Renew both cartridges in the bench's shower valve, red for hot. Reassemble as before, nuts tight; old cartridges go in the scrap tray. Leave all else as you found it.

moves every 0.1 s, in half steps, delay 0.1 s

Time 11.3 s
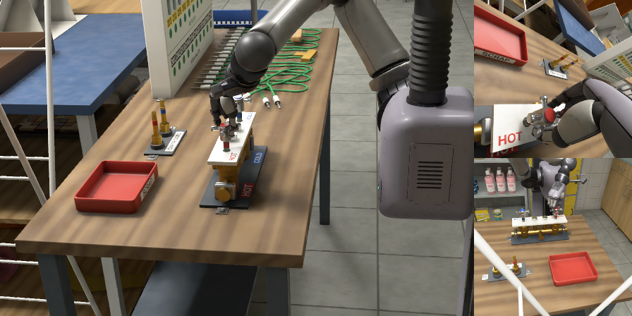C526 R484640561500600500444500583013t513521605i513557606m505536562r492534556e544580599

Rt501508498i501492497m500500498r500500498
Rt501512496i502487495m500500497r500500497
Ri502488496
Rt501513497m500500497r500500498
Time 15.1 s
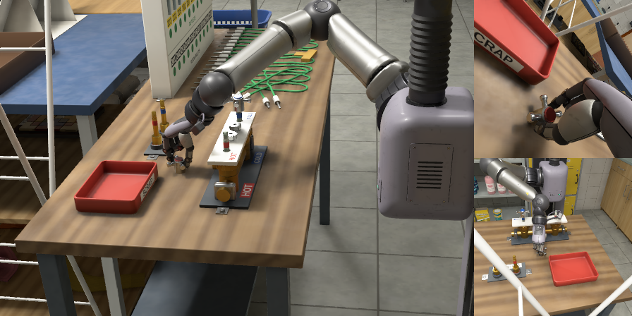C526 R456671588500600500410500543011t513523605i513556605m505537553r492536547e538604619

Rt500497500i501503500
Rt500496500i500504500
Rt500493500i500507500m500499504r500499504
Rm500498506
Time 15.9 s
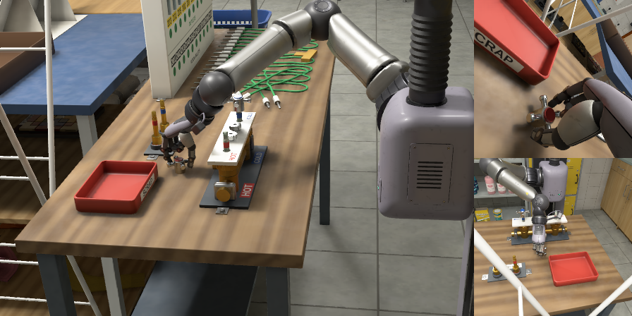C526 R456670588500600500409500542023t512515605i513564605m505536560r492534554e538604619

R500442497
R501414498
R506392499500502500500e525470496
R516382502500508500500e531468498
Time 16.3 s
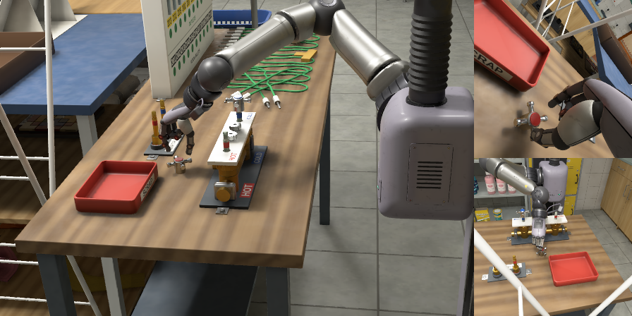C526 R456660588500600500409500542024t512514605i513564605m505537562r492534555e540602618

R540378509500518500500e543466502
R569378517500530500500e558464505
R603390525501544498500e575468512
R627406532501556498500e582476517
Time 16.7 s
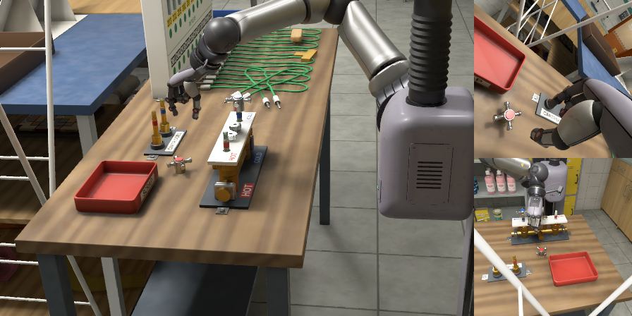C526 R466638591499600499417500556024t512514605i513564605m505537562r492534555e550594619

R631438533501558498500
R620466532501554498500
R590490523501540498500
R561504514501528498500
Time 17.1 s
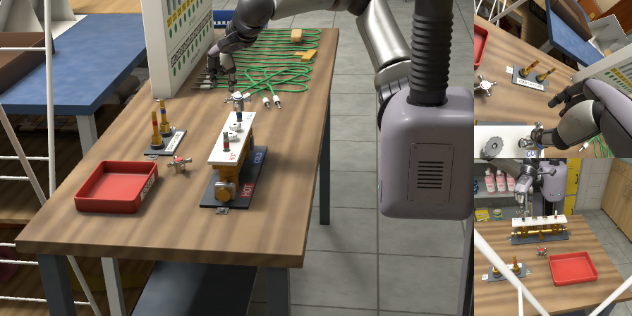C526 R487629596499600500438500578024t512514605i513564605m505537562r492534555e563593622

R533506506501516498500
hold
hold
hold
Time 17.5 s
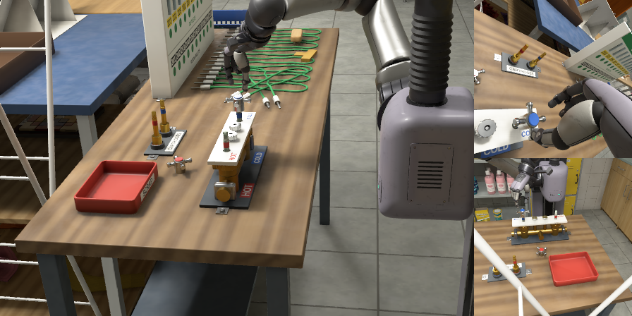C526 R491630597500600500443500582024t512514605i513564605m505537562r492534555e565594623

R498508499
R500518500500502500500
R500534500
R500544500
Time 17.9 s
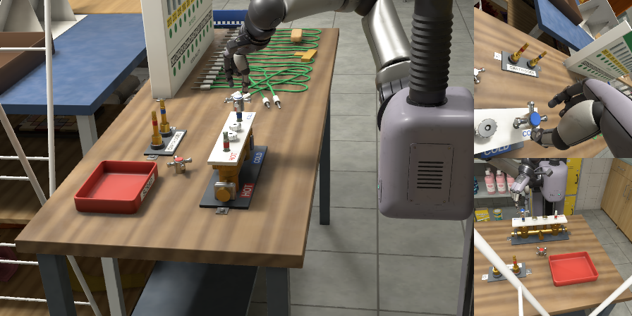C526 R491632597500600500444500583024t512514605i513564605m505537562r492534555e565594623

R500544497
R500536497e493516510
R500520497
hold
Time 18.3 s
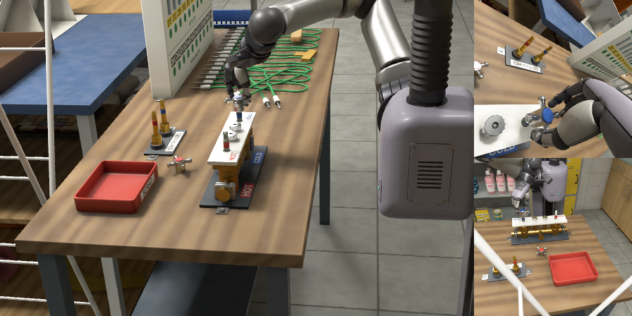C526 R491639597500600500444500583024t512514605i513564605m505537562r492534555e564596625

hold
Rt500505500i499496500
Rt501512500i500488500
Rt500512500
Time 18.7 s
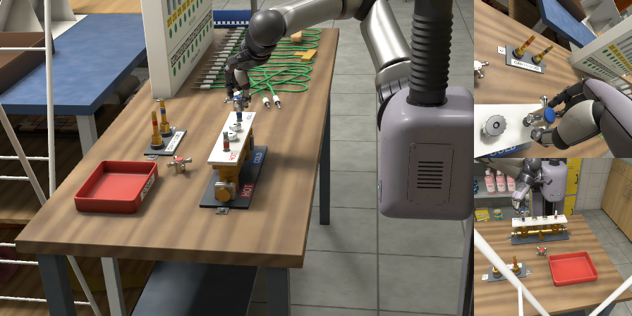C526 R491640597500600500444500583021t512516605i513562605m505537562r492534555e564597625

Rt500504499i500496499
Rt501507498i501493498m500500498r500500499
Rt501512496i502489496m500500497r500500497
Ri502488497
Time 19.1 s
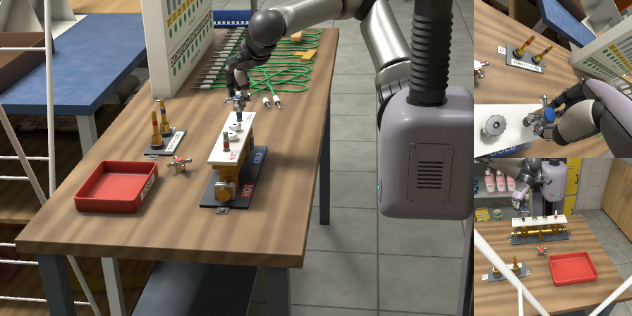C526 R491640598500600500444500583011t513523604i513556605m505537561r492534555e564597625

Rt501512497m500500497
Rr500500498
Rm500500497r500500498
Rr500500498
hold
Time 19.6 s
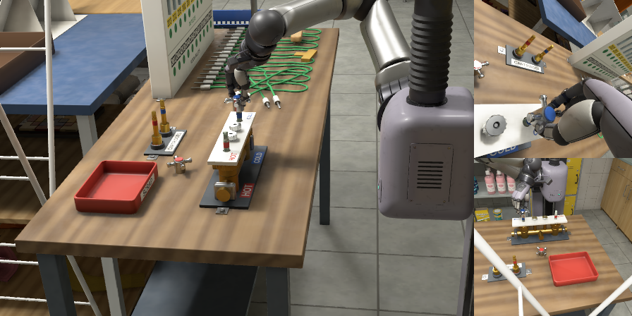C526 R491640598500600500444500583010t513524604i513555605m505537557r492534551e564597625

R500496497m500500498r500500498
R500486497
R500474497
R500462497m500501498r500501499
R498456496
